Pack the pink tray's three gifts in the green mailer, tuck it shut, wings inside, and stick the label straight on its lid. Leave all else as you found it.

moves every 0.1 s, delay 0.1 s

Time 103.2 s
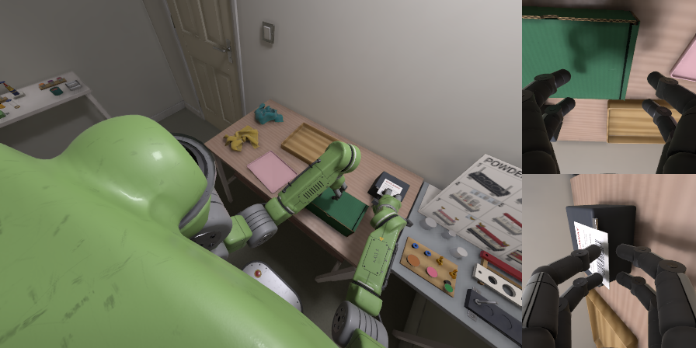C556 R634671333555556562462583458016t519484647i518516647m482516647r482484646e558640230 L564654338515597519423500564084t518550646i518450647m482451647r482550647e495626288

hold
hold
hold
hold
R499498500t500503500i500497500m500497500r500502500 L499500507498501499500t500497500i500502500m500503500r500498500
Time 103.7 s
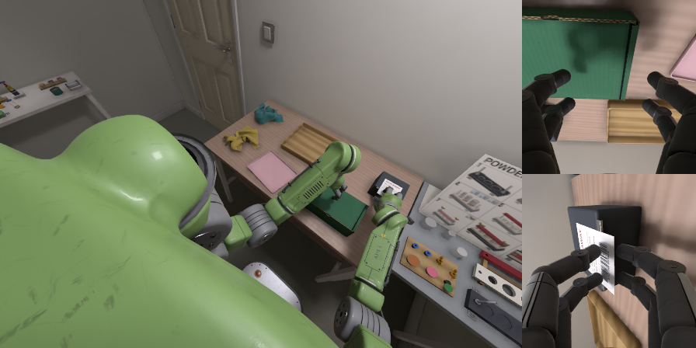C556 R635671334555556562462583458016t519484647i518516647m482516647r482484646e559640231 L564654338516597519423500564084t518550646i518450647m482451647r482550647e495626289

Rt500505500i500495500m500495500r500504500 L499501515495501497500t500492500i500508500m500508500r500493500
R499496500t500505500i500495500m500495500 L499503526492502495500t500489500i500512500m500512500r500489500
R499496500t500505500i500495500m500495500r500504500 L499504535489503494500t500491500i500512500m500512500r500489500
R499496500t500505500i500495500m500495500r500504500 L499505540488503493500t500494500i500512500m500512500r500489500
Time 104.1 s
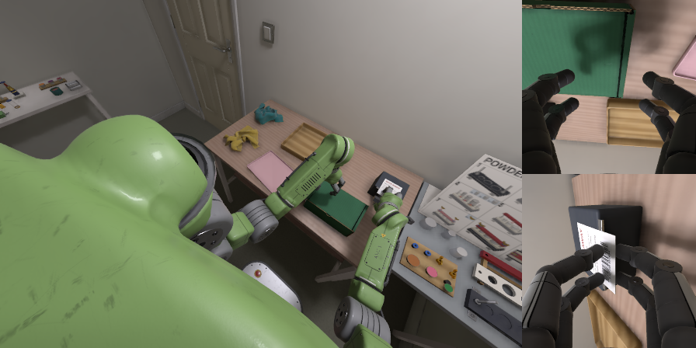C556 R635670335555556562462583458006t519489647i518512647m482512647r482488646e559640231 L564655346520597510425509566066t518541647i518458647m482459647r482542647e497625297

R499495499t500505500i500495500m500495500r500504500 L499504539489503493500t500492500i500512500m500512500r500488500
R499490499t500505500i500495500m500495500r500504500 L499502530491502495500t500489500i500512500m500512500r500488500
R499484498t500501500m500496500r500504501 L499501519494501496500t500488500i500505500m500505500r500494500
R498477497i500499499r500505500 L499500508t500495500i500505500m500504500r500494500
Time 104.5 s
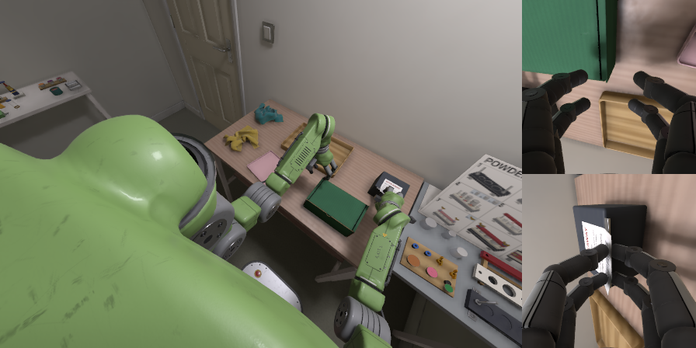C556 R635667334555556562462583458000t519494647i518508648m482507647r482491647e559640230 L564657360528596493429526566042t518530647i518472647m482473647r482529647e499621308

R498472497t500506498i500493497m500494497r500505498 Li500502500r500498500
R496471497t500511495i500487494m500488494r500511494 Lt500497499i500508498m500508498r500492498
R492473497500500499500t500514493i500482491m500482490r500515491 Lt500498500i500502500m500501500r500498500
R477483496501500499500t500512494m500484491 L500500499500500500500t500496500i500505499m500505499r500494499
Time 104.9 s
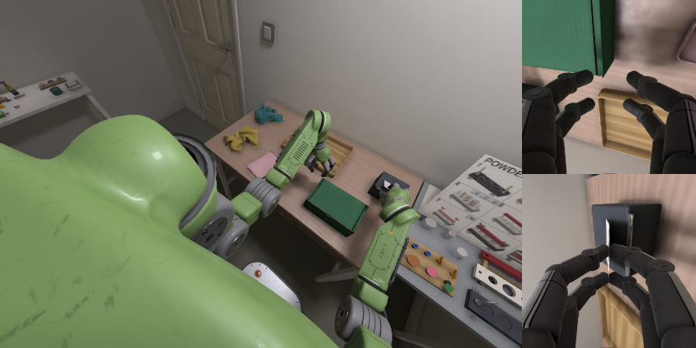C556 R634656334555556562463583458000t519495647i518507647m482505647r482493646e559639231 L564657361530595493429527565031t518525646i518477646m482478646r482523646e499621309

R461494493502500499500 Lt500500501i500498501m500498501r500501501
R451499491502499498500m500485492 L499499499r500502500
R448500491502499498500 Lt500501500
R448500491502499498500 Li500499500
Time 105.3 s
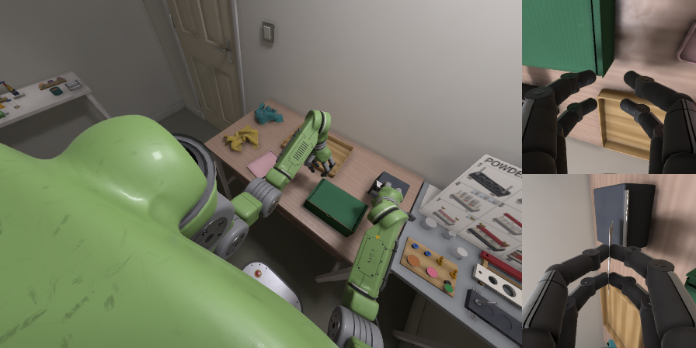C556 R617653331556553563465585460000t519495647i518507647m482505646r482493646e550642222 L564657361530595492429527565031t518524647i518477647m482477647r482523647e499621309

R448501491502499498500 Lm500499500
R449501491502499498500
R450501492502500499500
R452501492502500499500
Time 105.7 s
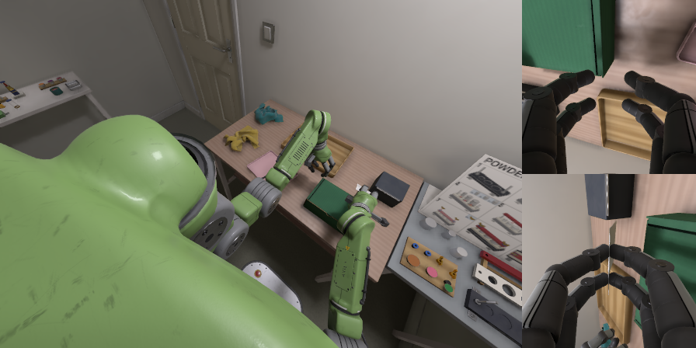C556 R595653327557550565468587462000t519495647i518507647m482505646r482493646e545643212 L564657361530595492429527565032t518524647i518476647m482476647r482524646e499621309

R456501492502499498500
R467501494
R478501496501499500500
R489500498501500500500
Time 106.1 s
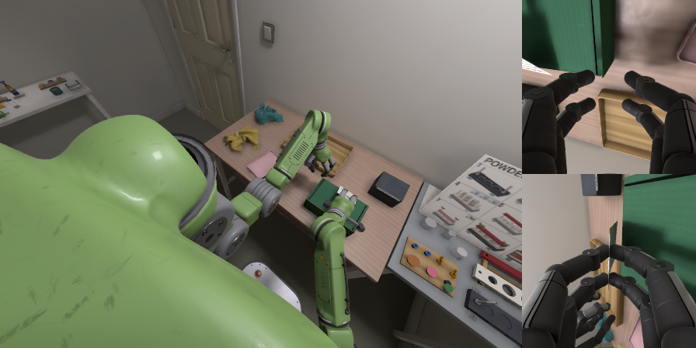C556 R579653325558547567469588464000t519495647i518507647m482505646r482493646e544643208 L564657361530595492429527565032t518524647i518476647m482476647r482524646e499621309

R496500499
hold
hold
R498505497498498498500 L505499494
